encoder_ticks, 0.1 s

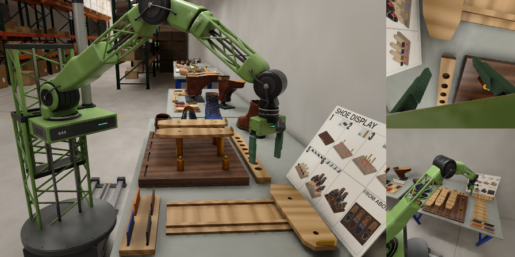R joints -14 54 72 0 53 34, 1021 234 102, 1 0 -100, -35 -94 -1, 96. Torso joints 595. Base. Camera 1430 -588 467, -64 72 -29, 74 67 1
1892,2666,2869,2048,2648,2439,96,595,0,0,2048

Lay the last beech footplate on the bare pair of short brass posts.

1891,2665,2870,2047,2648,2440,96,595,28,-27,2011
